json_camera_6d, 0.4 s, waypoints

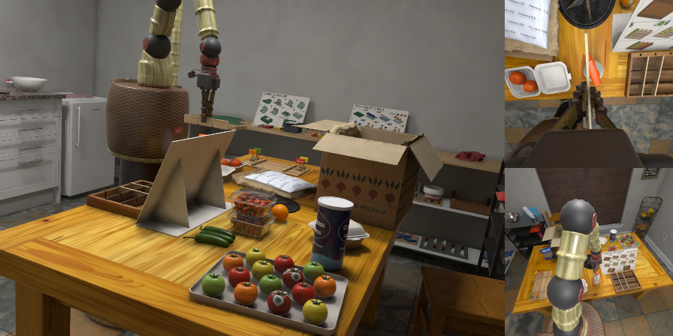R -192 -203 1841, -10 97 23, -42 17 -89, 4. Base. Camera 1302, 11 -97 -22
{"arm": {"position": [-0.192, -0.203, 1.841], "rotation": [0.902, 0.188, -0.388, -0.419, 0.166, -0.893], "gripper": 0.004}, "base": [0.000, 0.000, 0.000]}

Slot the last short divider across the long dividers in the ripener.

{"arm": {"position": [-0.271, -0.162, 1.715], "rotation": [0.902, 0.191, -0.388, -0.418, 0.158, -0.895], "gripper": 0.000}, "base": [0.000, 0.000, 0.000]}
